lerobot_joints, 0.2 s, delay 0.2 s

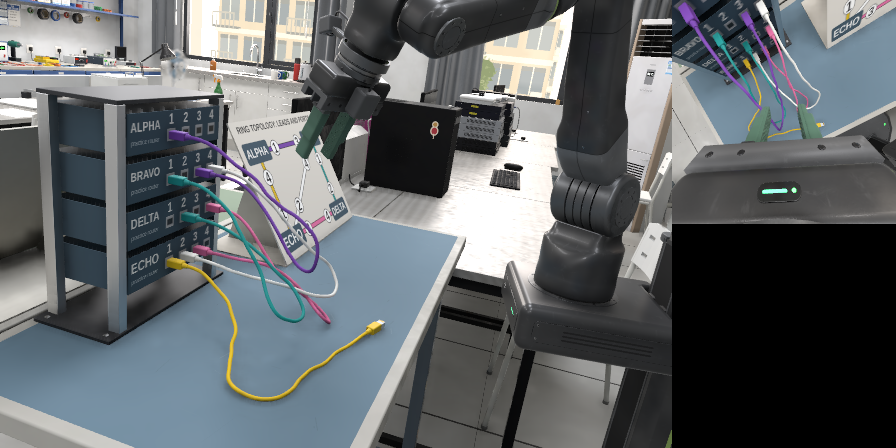R joints -49 30 76 -26 69 92, 529 306 285, 38 -19 -91, -56 -82 -7, 38. Torso joints 480. Camera 374 1061 414, 15 -94 -29, -98 -18 11
{"j1.pos": -48.6, "j2.pos": 30.2, "j3.pos": 75.7, "j4.pos": -26.0, "j5.pos": 69.1, "j6.pos": 92.2, "grip.pos": 35, "t1.pos": 480.0}

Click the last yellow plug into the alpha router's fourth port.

{"j1.pos": -54.1, "j2.pos": 30.1, "j3.pos": 86.7, "j4.pos": -23.8, "j5.pos": 71.6, "j6.pos": 115.1, "grip.pos": 35, "t1.pos": 480.0}
